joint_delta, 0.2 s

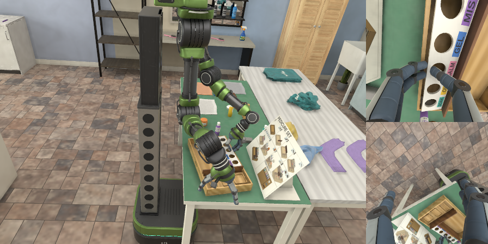R joints 80 0 111 31 -85 132, 208 -621 1075, 0 0 -100, -88 47 0, 126, tips 0 -75 146, 12 74 147, -12 74 147. L joints -39 24 47 32 -99 49, 383 -108 887, -5 1 -100, -97 -22 5, 5, tips 0 14 146, 12 -8 145, -12 -9 145. Torso joints 845. Base. Camera 10 -1308 1866, 4 83 -56, 100 -1 7

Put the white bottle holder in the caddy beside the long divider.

L501501498500501499515t500506499i500489502m500489501 B500500500
